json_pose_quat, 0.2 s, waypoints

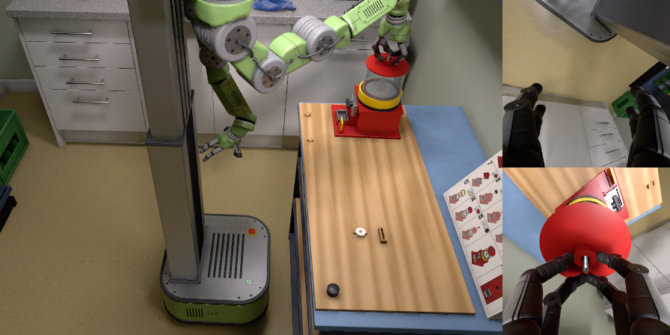R 582 187 1129, 14 21 -97, -85 52 -1, 28, tips 19 -23 146, 18 21 146, -18 5 145, -18 -6 145. L -2 257 611, -44 24 -87, -80 -55 25, 126, tips 18 74 147, 18 -74 147, -18 -74 147, -18 74 147. Base. Camera 176 -1183 1939, -2 71 -70, 100 4 1
{"right": {"position": [0.582, 0.187, 1.129], "rotation": [0.114, -0.487, 0.864, 0.060], "gripper": 0.028, "thumb": [0.019, -0.023, 0.146], "index": [0.018, 0.021, 0.146], "middle": [-0.018, 0.005, 0.145], "ring": [-0.018, -0.006, 0.145]}, "left": {"position": [-0.002, 0.257, 0.611], "rotation": [0.003, 0.841, -0.476, -0.258], "gripper": 0.126, "thumb": [0.018, 0.074, 0.147], "index": [0.018, -0.074, 0.147], "middle": [-0.018, -0.074, 0.147], "ring": [-0.018, 0.074, 0.147]}, "base": [0.000, 0.000, 0.000]}

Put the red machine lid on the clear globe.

{"right": {"position": [0.582, 0.187, 1.128], "rotation": [0.115, -0.487, 0.864, 0.059], "gripper": 0.034, "thumb": [0.019, -0.027, 0.147], "index": [0.018, 0.024, 0.147], "middle": [-0.018, 0.007, 0.145], "ring": [-0.018, -0.007, 0.145]}, "left": {"rotation": [0.003, 0.841, -0.476, -0.259]}}
